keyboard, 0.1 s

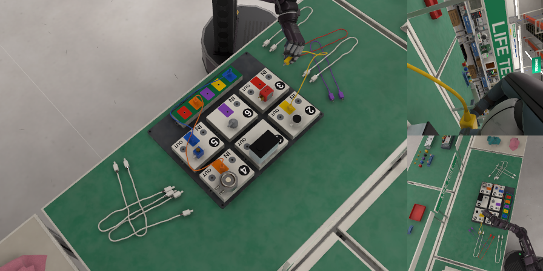R 219 1191 858, -30 79 -53, 58 -29 -76, 4, tips 13 28 104, 13 52 105, 5 38 52, -9 36 47, -18 35 43. Base. Camera 1486, -5 90 44, 100 5 0

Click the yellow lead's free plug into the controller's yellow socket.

> a15 f16 s3 e3 l5 x4
